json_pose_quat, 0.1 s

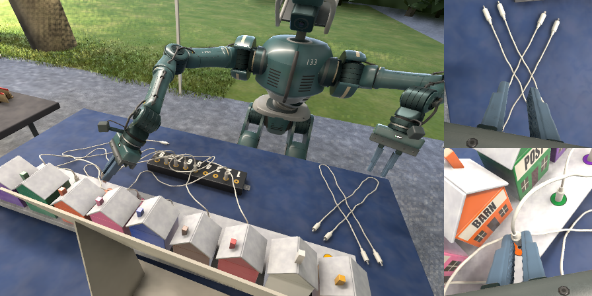R 687 -463 90, 51 -45 -73, -65 -76 2, 10. L 466 293 171, 34 -12 -93, -33 -94 0, 24. Base. Camera 1067 -26 597, -77 -19 -62, -29 96 7
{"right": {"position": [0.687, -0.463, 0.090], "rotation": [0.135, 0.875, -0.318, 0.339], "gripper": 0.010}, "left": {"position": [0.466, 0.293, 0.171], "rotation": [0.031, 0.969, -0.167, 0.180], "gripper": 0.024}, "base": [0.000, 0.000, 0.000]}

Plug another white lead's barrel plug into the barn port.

{"right": {"position": [0.686, -0.463, 0.078], "rotation": [0.135, 0.874, -0.315, 0.344], "gripper": 0.000}}
